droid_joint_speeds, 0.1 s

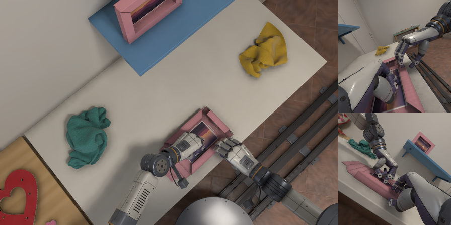R joints -48 14 1 129 -6 -9 17, 344 -234 816, 58 6 -81, 81 7 58, 23, tips 15 28 124, 21 66 125, 4 66 125, -13 67 122, -27 69 109. L joints 51 9 -87 77 104 -35 -41, 399 -191 800, -29 -34 -89, -11 94 -32, 0, tips 21 -44 80, 17 -48 125, 6 -44 74, -10 -40 66, -23 -39 60. Torso joints 720. Base. Camera 390 -26 1816, 18 -16 -97, -67 -75 0

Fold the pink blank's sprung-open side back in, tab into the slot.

[-0.09, 0.51, 0.09, 0.07, 0.24, 0.06, 0.16, 0.76, 0.000, 0.000, 0.000, 0.000, 0.000, 0.000, 0.000, 0.000, 0.000, 0.000, 0.000, 0.000, 0.000, 0.000, 0.000, 0.12, 0.04, -0.16, 0.20, -0.28, 0.30, 0.51, 1.00, 0.000, 0.000, 0.000, 0.000, 0.000, 0.000, 0.000, 0.000, 0.000, 0.000, 0.000, 0.000, 0.000, 0.000, 0.000, 0.002, 0.000, 0.000, 0.00]
